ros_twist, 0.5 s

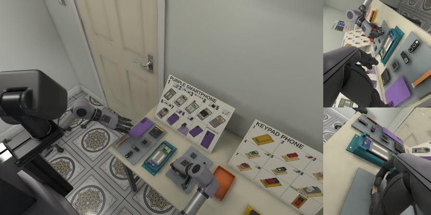R 507 -186 17, 0 4 -100, 24 97 4, 4, tips 16 32 108, 22 59 110, 5 44 66, -11 40 59, -27 38 54. L 469 190 143, 57 -1 -82, -10 99 -8, 96, tips 15 12 123, 26 -105 124, 5 -106 125, -16 -106 122, -40 -102 103. Base. Camera 142 -369 1021, 50 41 -76, 64 -77 1

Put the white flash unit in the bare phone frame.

right_twist: {linear: {x: 0.028, y: 0.092, z: 0.052}, angular: {x: 0.00, y: 0.00, z: 0.03}}
right_gripper: {position: 0.000}
right_thumb: {thumb_x: -0.002, thumb_y: 0.000, thumb_z: -0.001}
right_index: {index_x: 0.000, index_y: 0.000, index_z: 0.000}
right_middle: {middle_x: 0.000, middle_y: 0.002, middle_z: -0.003}
right_ring: {ring_x: 0.000, ring_y: 0.002, ring_z: -0.002}
right_little: {little_x: 0.000, little_y: 0.002, little_z: -0.002}
left_twist: {linear: {x: 0.000, y: 0.000, z: 0.000}, angular: {x: 0.00, y: 0.00, z: 0.00}}
left_gripper: {position: 0.096}
left_thumb: {thumb_x: 0.000, thumb_y: 0.000, thumb_z: 0.000}
left_index: {index_x: 0.000, index_y: 0.000, index_z: 0.000}
left_middle: {middle_x: 0.000, middle_y: 0.000, middle_z: 0.000}
left_ring: {ring_x: 0.000, ring_y: 0.000, ring_z: 0.000}
left_little: {little_x: 0.000, little_y: 0.000, little_z: 0.000}
cmd_vel: {linear: {x: 0.000, y: 0.000}, angular: {z: 0.000}}
